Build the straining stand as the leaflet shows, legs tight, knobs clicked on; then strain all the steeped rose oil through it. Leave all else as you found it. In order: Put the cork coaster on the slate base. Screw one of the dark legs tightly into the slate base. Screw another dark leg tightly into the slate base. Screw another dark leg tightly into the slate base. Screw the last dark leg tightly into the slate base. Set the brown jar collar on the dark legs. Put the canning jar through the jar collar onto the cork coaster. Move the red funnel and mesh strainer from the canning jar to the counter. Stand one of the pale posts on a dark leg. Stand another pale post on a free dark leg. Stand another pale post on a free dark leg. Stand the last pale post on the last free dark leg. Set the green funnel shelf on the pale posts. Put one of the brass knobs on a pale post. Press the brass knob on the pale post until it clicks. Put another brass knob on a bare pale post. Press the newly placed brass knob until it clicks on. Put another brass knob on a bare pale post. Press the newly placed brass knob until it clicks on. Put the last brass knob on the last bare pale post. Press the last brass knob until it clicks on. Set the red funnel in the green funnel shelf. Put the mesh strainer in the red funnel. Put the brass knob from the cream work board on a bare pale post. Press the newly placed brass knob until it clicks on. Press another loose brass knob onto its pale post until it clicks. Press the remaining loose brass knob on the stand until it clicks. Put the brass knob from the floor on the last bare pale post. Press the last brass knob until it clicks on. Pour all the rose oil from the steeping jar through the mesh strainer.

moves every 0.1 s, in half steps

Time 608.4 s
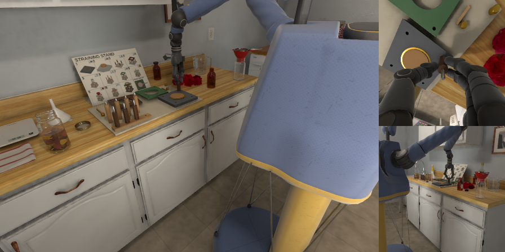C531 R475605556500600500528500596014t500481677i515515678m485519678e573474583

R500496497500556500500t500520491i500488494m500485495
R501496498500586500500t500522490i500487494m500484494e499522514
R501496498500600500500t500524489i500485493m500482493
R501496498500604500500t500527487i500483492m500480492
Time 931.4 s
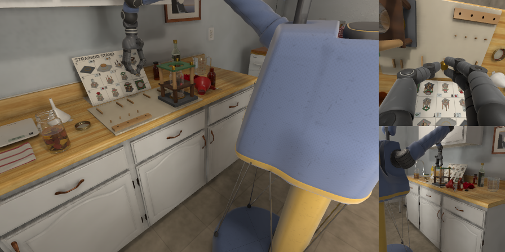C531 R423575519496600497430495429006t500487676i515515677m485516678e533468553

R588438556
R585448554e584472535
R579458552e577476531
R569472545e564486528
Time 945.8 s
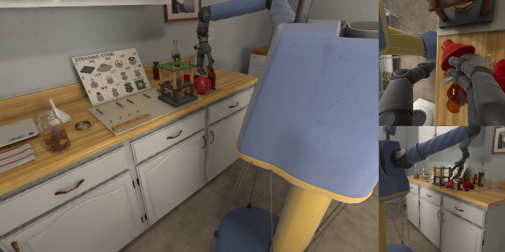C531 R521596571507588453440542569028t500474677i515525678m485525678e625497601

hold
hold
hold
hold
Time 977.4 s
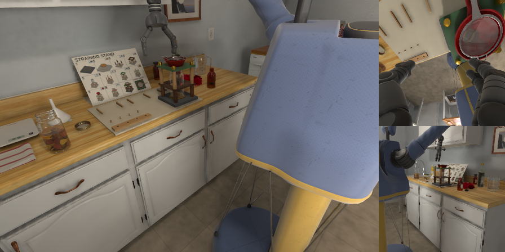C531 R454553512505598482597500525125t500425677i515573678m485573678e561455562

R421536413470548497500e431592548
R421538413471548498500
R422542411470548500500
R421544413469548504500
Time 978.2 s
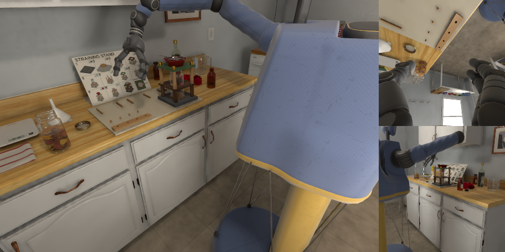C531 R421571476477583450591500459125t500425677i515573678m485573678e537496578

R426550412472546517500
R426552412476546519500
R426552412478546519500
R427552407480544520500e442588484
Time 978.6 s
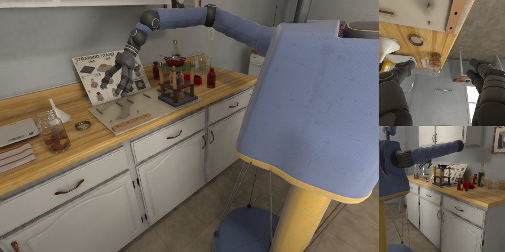C531 R405582458453571448573500432125t500425677i515573678m485573678e527515578

R429556409482544524500e438584473
R429556409484544525500e430580460
R430558410485542524500e422578444
R432558411488542523500
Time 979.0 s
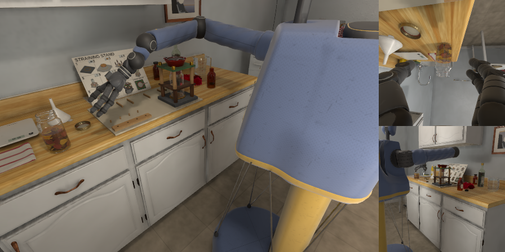C531 R389594439429557459550500413125t500425677i515573678m485573678e511529569

R437556417490538523500
R443552422493534522500e425574421
R453546437496530519500e437560425
R463536447496524515500e449552434
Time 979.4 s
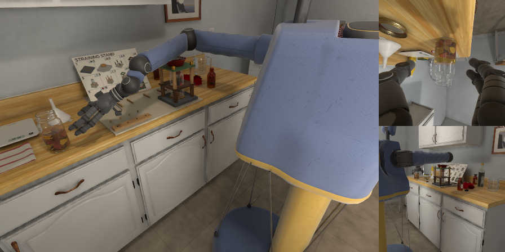C531 R377604425415546474529500404125t500425677i515573678m485573678e496543552

R473526462498518513500e465538451
R482518474500512510500e476528465
R491508486
hold
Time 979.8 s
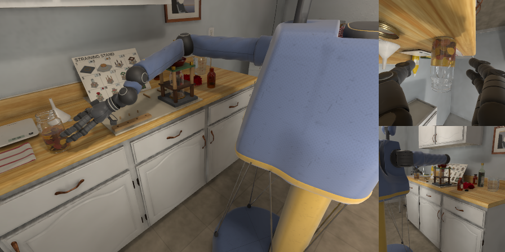C531 R373607420411541480522501403125t500425677i515573678m485573678e490549544

hold
hold
hold
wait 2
R483508492t500510500i500492500m500492500
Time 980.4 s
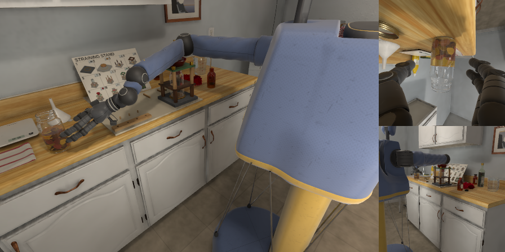C531 R373607420411541480523500403125t500425677i515573678m485573678e490549544

R464516485t500513500i500489500m500488500
R447528477t500511500i500489500
R440538477t500500501i500501500m500500501e477518458
R500504500500500500500t500495500i500498500m500498500
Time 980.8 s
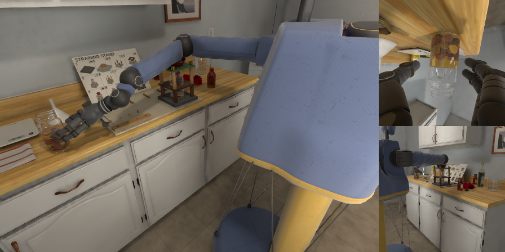C531 R364608419410540480522501402104t500436677i515563678m485562678e487550538

Rt500498500i500498500m500498500
R518494506t500503499m500497499
Rt500503500i500499500m500500499
Rt500507500i500496500m500496500
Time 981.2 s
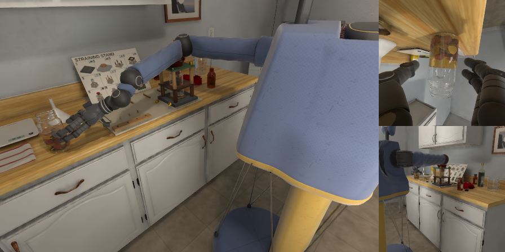C531 R366608419411540480522501403103t500436677i515562678m485561678e488550540

R501496498t500510500i500493500m500493500 B500500500
R501498498t500511500i500491500m500491501e496480495
Rt500510500i500492500m500493500e494466491
Re497460490
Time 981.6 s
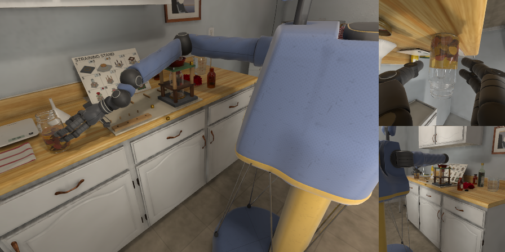C531 R366608419411540480522501403085t500446677i515554678m485554678e488546539

hold
Ri500499500m500499500
hold
hold
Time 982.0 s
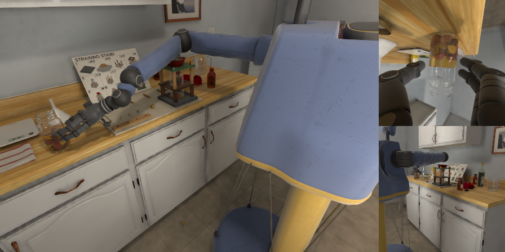C531 R367608419411540480522501403080t500450677i515552678m485552678e487543538

R501498498t500496500i500502500m500501500
Rt500488500i500509500m500509500
Rt500489500
hold
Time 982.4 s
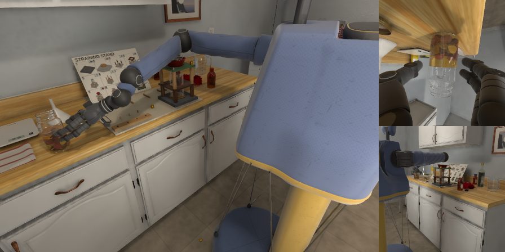C531 R367608419411540480522501403094t500441677i515558678m485558678e487543538

hold
hold
hold
hold
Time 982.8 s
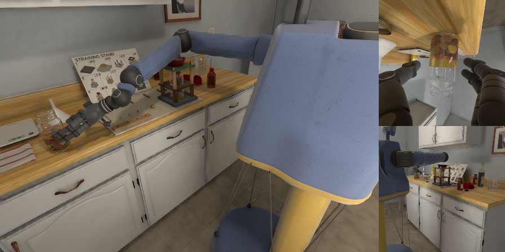C531 R367608419411540480522501403099t500439677i515560678m485560678e487543538

hold
hold
hold
hold
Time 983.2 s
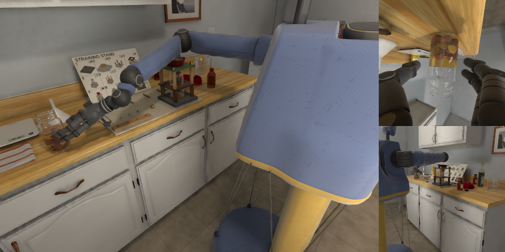C531 R367608419411540480522501403099t500438677i515560678m485560678e487543538

hold
hold
Re496480492
Re494448481
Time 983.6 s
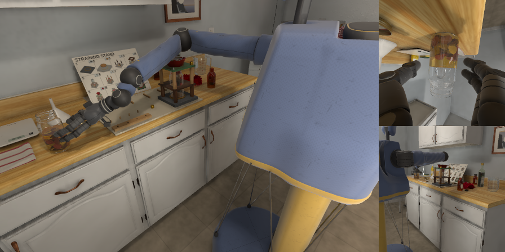C531 R367608419411540480522501403099t500438677i515560678m485560678e487541538

R501496496e495430474
Re496432472
Re495432466
Re498428463
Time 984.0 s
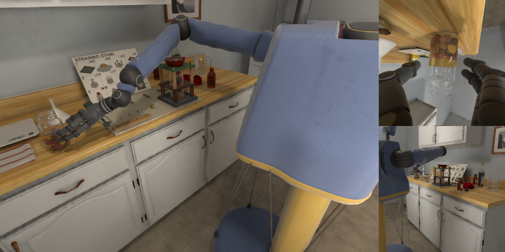C531 R367608419411540480522501403099t500438677i515560678m485560678e487526532

Re499428459
Re498434456
Re499436454
Re500438450
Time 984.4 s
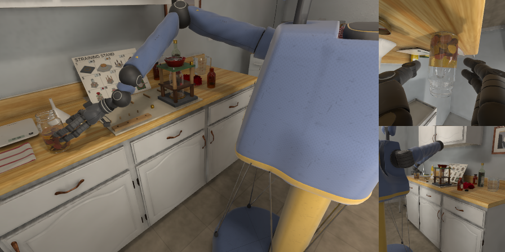C531 R367608419411540480523501403099t500438677i515560678m485560678e486512523

R500496497e503438447
Re502442444
Re503442442
Re504446438
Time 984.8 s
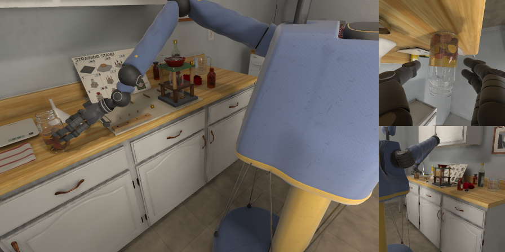C531 R366608419411540480523501403099t500438677i515560678m485560678e487498511

R502496497e505450436
Re505452434
Re506454429
Re506460432
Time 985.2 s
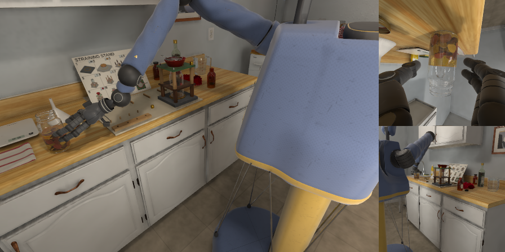C531 R367608419411540480523501403099t500438677i515560678m485560678e489487497

Re504478455
hold
hold
hold
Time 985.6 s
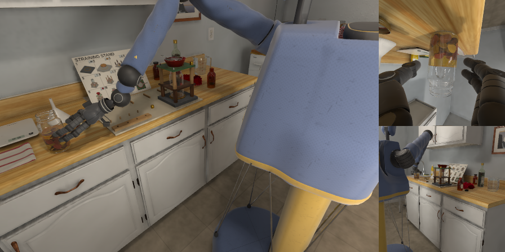C531 R366608419411540480522501403099t500438677i515560678m485560678e490484492

hold
hold
R513488502e501508528
R525480504e504514558
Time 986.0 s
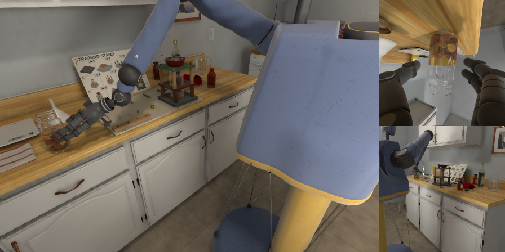C531 R368607419411540480522501403099t500438677i515560678m485560678e490484493

R530476507e506518575
R532478507e507522573
R531478506e506526572
R528478503e507526568
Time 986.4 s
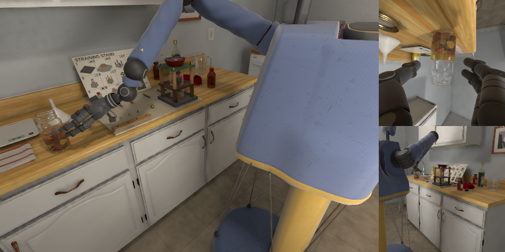C531 R374602420411540480522501403099t500438677i515560678m485560678e492487508

R516484502e503520542
R507496500
hold
hold
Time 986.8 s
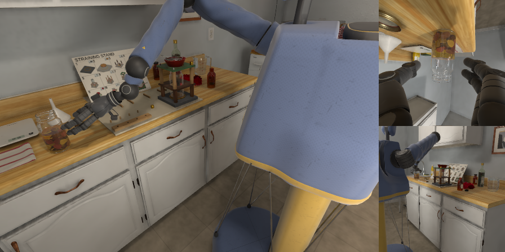C531 R375601421411540480522501403099t500438677i515560678m485560678e492489513

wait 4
R504498498
hold
R501498498
hold
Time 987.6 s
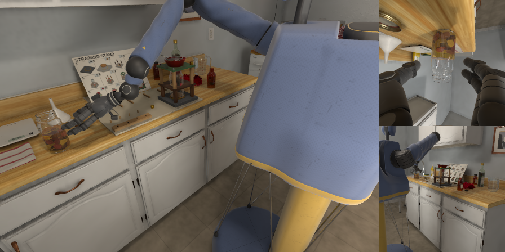C531 R376601421411540480522501403099t500438677i515560678m485560678e492489513

R511500508500500497500t500510500i500492500m500491500
R530502527502502491500t500513500i500489500m500488500e515488524
R549504552503504482500i500488500m500488500e528474536
R565506574504506475500i500488500m500488500e541464546
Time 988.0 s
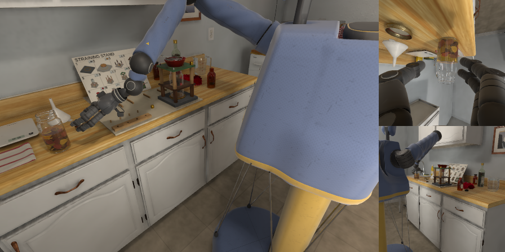C531 R382603429414548482521501402077t500450677i515550678m485549678e496486518

R575508589506508469500t500510500i500488500m500488500e550458553
R581510596505510466500t500511500i500488500m500488500e555456554
R578508596505510464500t500511500i500488500m500488500e554458551
R575510599505510461500t500512500i500488500m500488500e556462552
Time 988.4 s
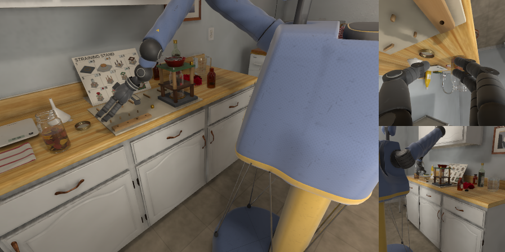C531 R398605449426567489515500401052t500461677i515536678m485536678e507477528

R574508601504510458500t500512500i500488500m500488500e555466549
R574508601504510458500t500503499i500498499m500498499e555470547
R574508601503510460500t500507498i500495499m500495499e552474544
R571508601501510458500t500502500i500499500m500499500e547482541
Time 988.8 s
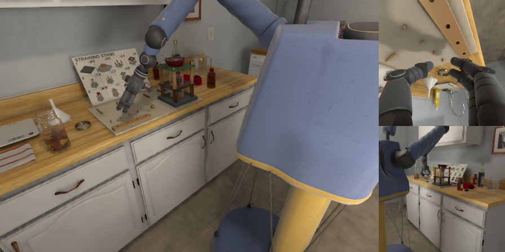C531 R414608471447584495508499400036t500470676i515529678m485528677e519470539

R570510603501512456500t500506499i500495499m500495499e541488539
R569512602502512454500t500508499i500493499m500494499e532496534
R567514598501510456500t500501500i500499500m500500501e524500528
R563518590500510457500t500503500i500497500m500498500e513522540
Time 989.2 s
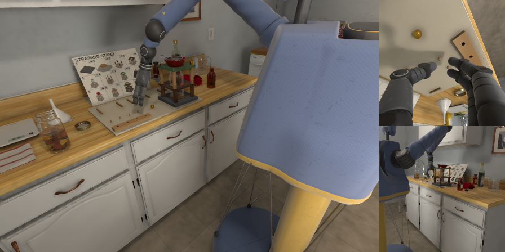C531 R429611492474596498500498400026t500476675i515524677m485524677e527468547

R555520577499510462500t500497501i500502501m500502501e502542547
R546522565498508466500e494538531
R535520549499506472500t500497501
R526514532500506477500e485522506
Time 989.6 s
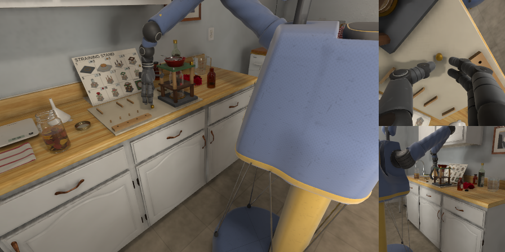C531 R438616505495600497494496400029t500474676i515525678m485525678e528474554

R516508515501504486500e487524510
R508504506e491518508
hold
hold
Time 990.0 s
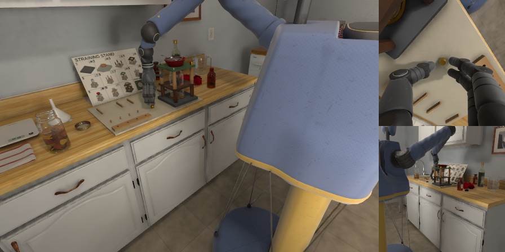C531 R439617507499600497493497400030t500473677i515525678m485525678e527477555

hold
hold
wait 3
R501500498
R502504497
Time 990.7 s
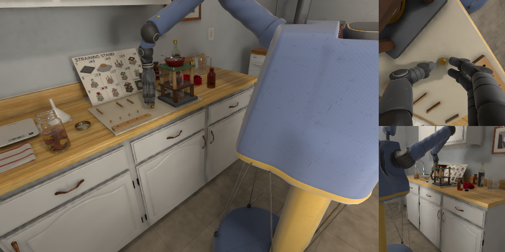C531 R439617507499600497493497400030t500473677i515525678m485525678e527476555

R502508497
R501510496
R500510497
R501510498
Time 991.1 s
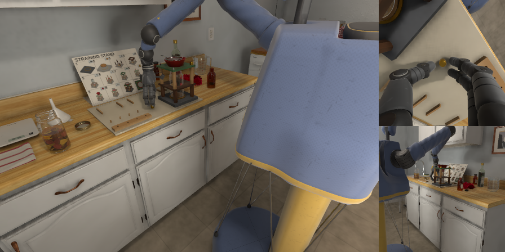C531 R439619506499600497493497400030t500473677i515525678m485525678e526478556

R502510497
R502510497
R501510496
R500510497
